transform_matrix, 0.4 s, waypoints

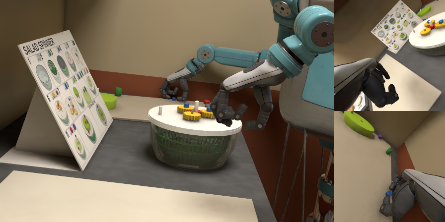R 27 -688 7, 0 0 -100, 46 -89 0, 13, tips 17 27 107, 17 67 108, 6 44 74. L 571 47 175, 0 0 -100, -57 82 0, 10, tips 18 -29 107, 18 -65 108, 7 -44 74. Base. Camera 1218 541 402, -67 -70 -25, -74 66 11
right matrix: 0.887 0.461 -0.005 0.027 0.461 -0.887 -0.004 -0.688 -0.006 0.001 -1.000 0.007; gripper: 0.013; thumb: 0.017 0.027 0.107; index: 0.017 0.067 0.108; middle: 0.006 0.044 0.074
left matrix: -0.822 -0.570 0.003 0.571 -0.570 0.822 -0.001 0.047 -0.002 -0.002 -1.000 0.175; gripper: 0.010; thumb: 0.018 -0.029 0.107; index: 0.018 -0.065 0.108; middle: 0.007 -0.044 0.074
base: 0.000 0.000 0.000

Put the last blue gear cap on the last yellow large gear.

right matrix: 0.888 0.461 -0.004 0.027 0.461 -0.888 -0.004 -0.688 -0.006 0.002 -1.000 0.007; gripper: 0.007; thumb: 0.017 0.030 0.107; index: 0.017 0.061 0.108
left thumb: 0.018 -0.030 0.107
base: 0.000 0.000 0.001
